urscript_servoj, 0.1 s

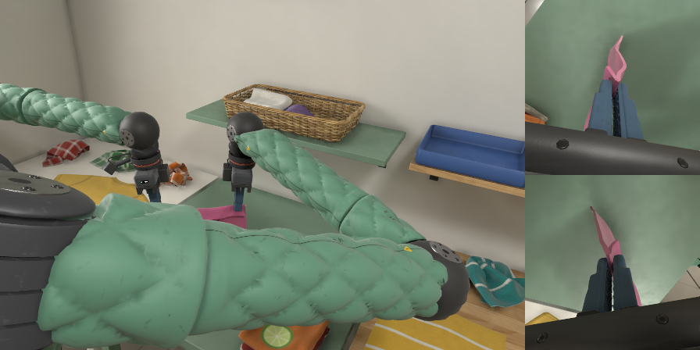R joints 63 38 -70 113 -106 96 126, 685 -78 1022, -2 8 -100, -82 -56 -3, 4. L joints 75 45 -88 130 -108 86 30, 568 90 1022, 7 -6 -100, 82 57 3, 4. Torso joints 796. Base. Camera -31 -546 1558, 77 43 -46, 50 -87 3
servoj([1.1060, 0.6623, -1.2210, 1.9780, -1.8448, 1.6795, 2.1971]) # right
rq_move(245) # right
servoj([1.3151, 0.7808, -1.5443, 2.2773, -1.8864, 1.5083, 0.5256]) # left
rq_move(245) # left
set_torso([0.796])
set_base([0.000, 0.000, 0.0000])

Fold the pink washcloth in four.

servoj([1.1252, 0.6693, -1.2058, 1.9986, -1.8030, 1.7171, 2.2150]) # right
rq_move(255) # right
servoj([1.3360, 0.7705, -1.5220, 2.2961, -1.8420, 1.5356, 0.5499]) # left
rq_move(255) # left
set_base([0.000, 0.000, 0.0003])
